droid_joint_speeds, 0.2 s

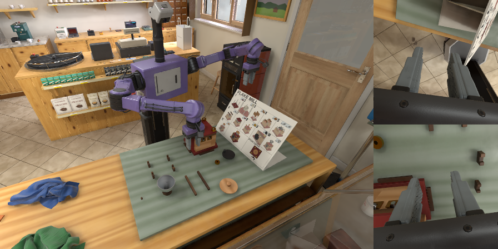R joints 103 35 77 82 69 104 24, 572 -168 172, 0 0 -100, -18 -98 0, 42. L joints 120 66 83 96 -21 -141 -103, 479 360 323, 0 0 -100, -16 -99 0, 36. Torso joints 791. Base. Camera 1103 -638 816, -63 51 -59, 63 77 -1

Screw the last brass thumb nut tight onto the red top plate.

[-0.19, 0.02, -0.17, -0.37, 0.08, -0.33, -1.49, 0.55, 0.00, -0.01, 0.00, -0.01, 0.00, 0.00, 0.00, 0.61, 0.000, 0.000, 0.000, 0.00]
